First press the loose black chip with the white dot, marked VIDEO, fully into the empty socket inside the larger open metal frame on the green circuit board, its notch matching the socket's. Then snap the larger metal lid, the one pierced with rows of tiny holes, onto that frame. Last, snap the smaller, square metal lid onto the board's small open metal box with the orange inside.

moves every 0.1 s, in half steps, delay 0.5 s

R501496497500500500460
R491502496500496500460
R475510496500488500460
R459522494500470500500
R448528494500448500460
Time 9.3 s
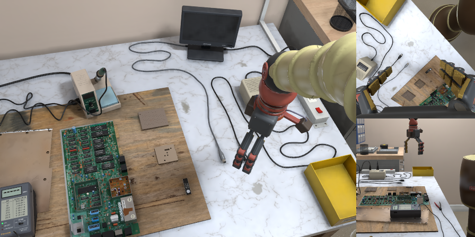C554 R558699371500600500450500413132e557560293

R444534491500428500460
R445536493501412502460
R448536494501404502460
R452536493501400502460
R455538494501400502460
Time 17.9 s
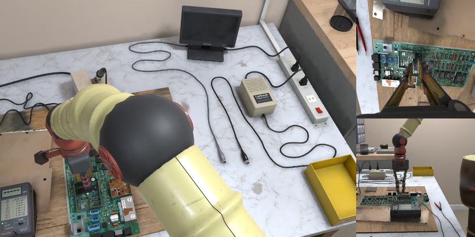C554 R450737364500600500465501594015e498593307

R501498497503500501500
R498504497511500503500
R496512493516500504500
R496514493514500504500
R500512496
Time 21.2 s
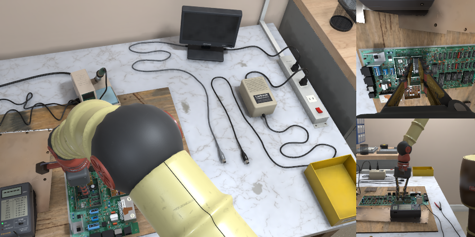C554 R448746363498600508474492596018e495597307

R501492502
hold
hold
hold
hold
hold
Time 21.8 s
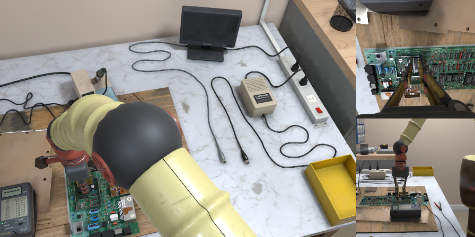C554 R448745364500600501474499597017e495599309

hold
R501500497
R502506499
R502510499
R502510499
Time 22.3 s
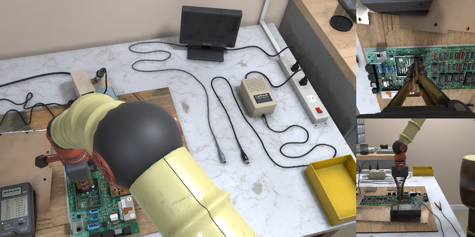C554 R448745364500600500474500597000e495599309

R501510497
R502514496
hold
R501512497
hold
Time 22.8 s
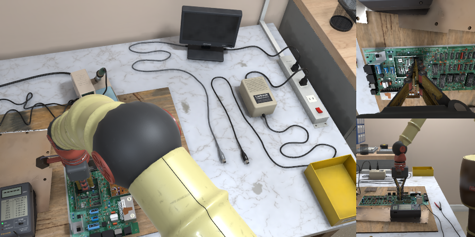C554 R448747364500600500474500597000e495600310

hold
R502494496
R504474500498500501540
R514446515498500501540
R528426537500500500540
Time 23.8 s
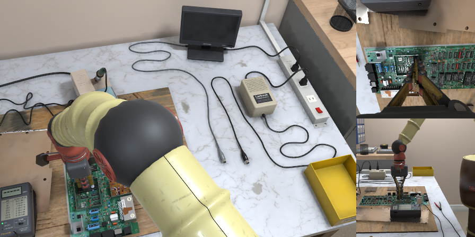C554 R449743365500600500474500597000e497598310

R576490602502500499540
R577496601502500499539
R578500603
R576506602
R573512597
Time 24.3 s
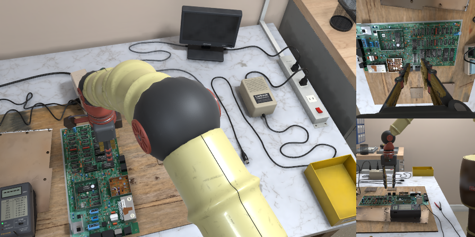C554 R465733387500600499474501597037e508597319

R560524579
R544534555
R523536528
R507530508
R500516496
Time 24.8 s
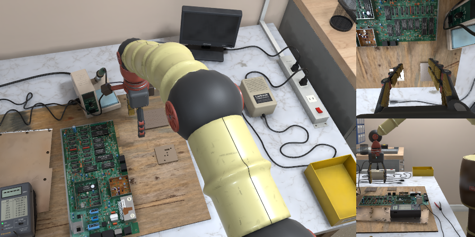C554 R484733415500600499474501596082e518609332

R500502496
hold
hold
R497510502
R493520504
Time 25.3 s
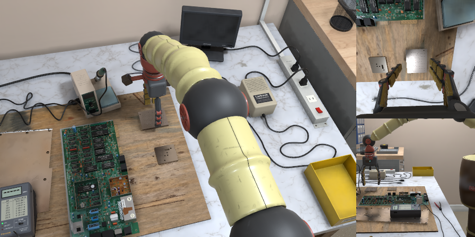C554 R494742428500600499474501596085e523623340

R494526501
R499518498
R502512496
R502506496
R501502497
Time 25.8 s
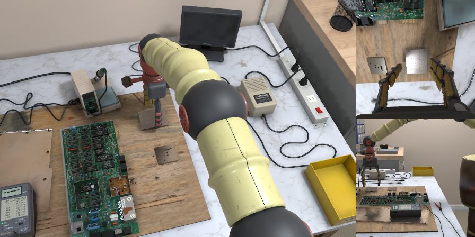C554 R494743429500600500474500596085e523624340

hold
hold
R501496497500500500482
hold
hold
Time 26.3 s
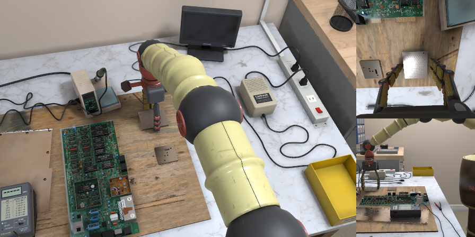C554 R493749429500600500474500596085e522628342

hold
hold
hold
hold
hold
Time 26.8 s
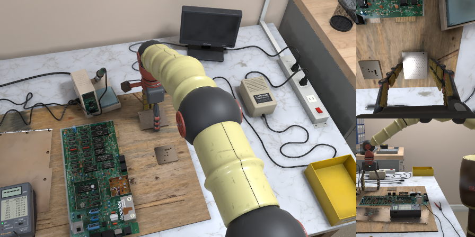C554 R493749429500600500474501596083e522629342

R500496496501500502493
R500496496501500502504
hold
R502496496500500500500
hold
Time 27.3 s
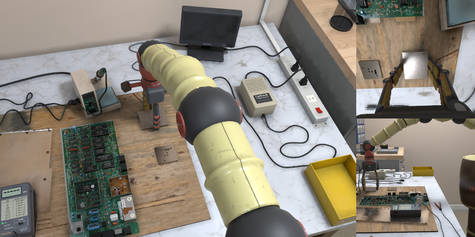C554 R493749429500600500474501596072e522629342

hold
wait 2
R501478497
R499460494
R490436483500494500500
R479428464500486500500
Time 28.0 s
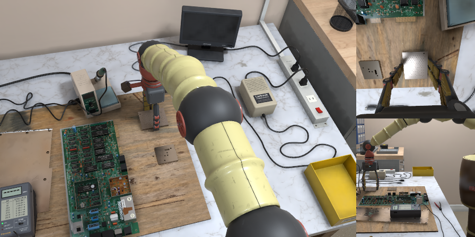C554 R493749429500600500474500596071e522628342

R460434443500468500500
R445452418500452500500
R437472405499444498500
R435480404499442498500
R435486404497442499500
R436492403497442499500
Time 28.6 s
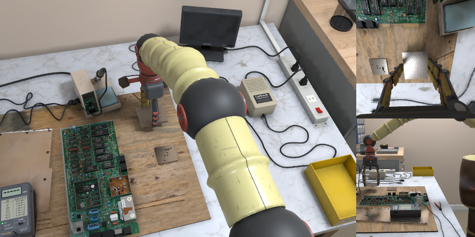C554 R491739426500600500469500595071e522619338

R436492403498442501500
R437496400498440501500
R436498403498438501500
R437500405498438501500
R438506406498434501500
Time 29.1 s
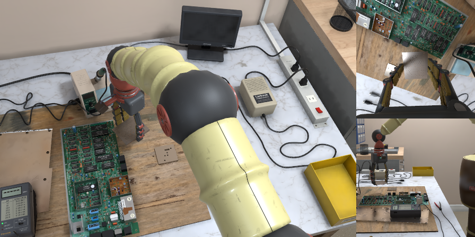C554 R476732403501600501429500570071e513602326

R441512411498432501500
R454520429500440500500
R469528451500450500500
R484532472498470501500
R495528487498486501500
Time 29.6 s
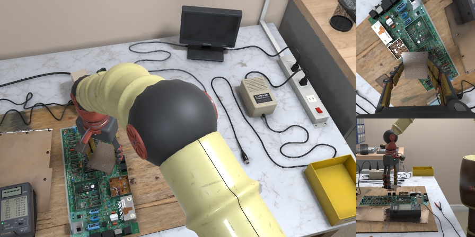C554 R459732379500600501403500523071e505594313

R501514497
hold
hold
hold
R506498487499500505500
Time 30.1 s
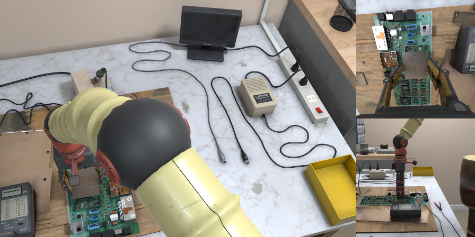C554 R449739363500600500403500476071e497595307

R511500480497502511500
R514504480497502511500
R510506485
R504510491499500503500
R500510496
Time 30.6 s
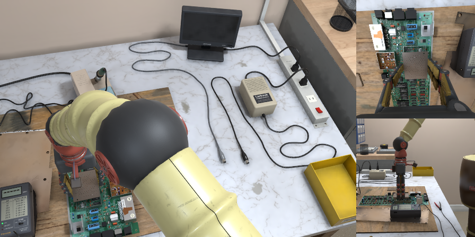C554 R449741363500600500403500474071e497596308

R499504498
R498500497501500497500
R498498497501500495500
R498502497504500491500
R498504497504500491500
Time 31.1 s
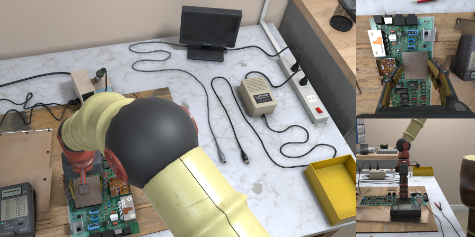C554 R451743359494600498403493475071e499595307

R500506496503500494500
R501506497501500497500
R503506498
hold
hold
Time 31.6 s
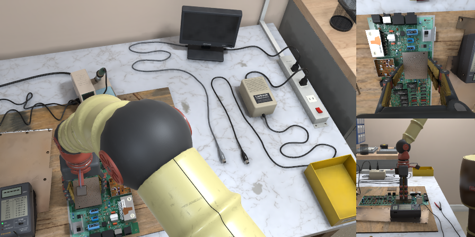C554 R450745359497600499403497475071e497596307

R501498497
R501494497
hold
hold
hold
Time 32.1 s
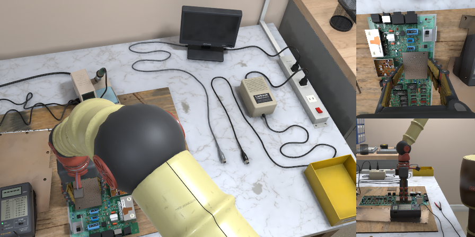C554 R450746359500600500403500474072e496597307

R501492497
hold
hold
R501496497500500500500
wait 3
R501496497500500500510
R501496497500500500507
hold
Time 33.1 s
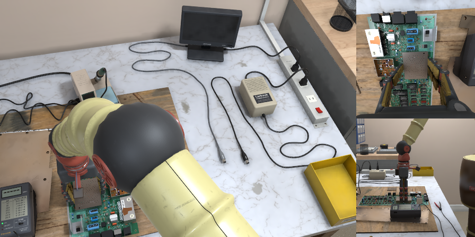C554 R450746359500600500403500475071e496597307

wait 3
R502496499
R503482498
R504462500500500500495
R517444509500510500500
R537438520500522500500
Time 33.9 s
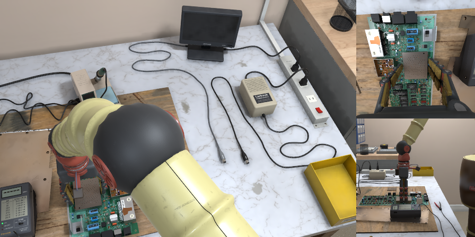C554 R450746359500600500403500475079e496597307

R563448537500540500500
R583464551499556498500
R594480558499566498500
R594486561500568500500
R594492558500568500500
R596494557502568499500
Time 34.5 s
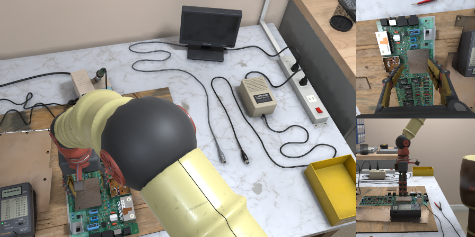C554 R453737361500600500402500482074e500591306

R595498556501570497500
R593502557501572497500
R590508554502574499500
R585516550502576499500
R567526540502568499500
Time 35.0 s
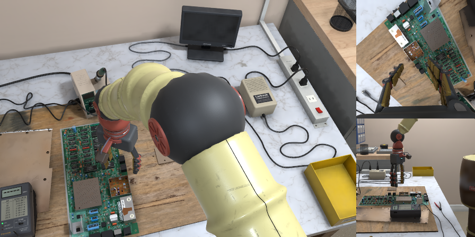C554 R476732376499600500407500537074e514588312

R546538527502554499500
R523540512502532499500
R508534502502514499500
R501518497
hold
